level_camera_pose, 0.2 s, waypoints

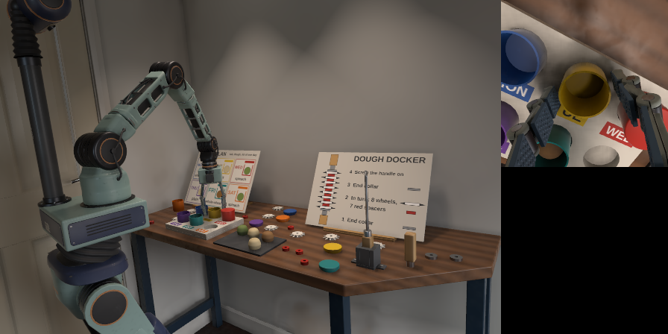R -190 415 1437, 0 100 0, 100 0 3, 67. Base. Camera 472, -1 17 99, 100 8 0
R452604609500600500600500503067 B500500500

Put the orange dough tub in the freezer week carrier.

R452600610500600501600500502072
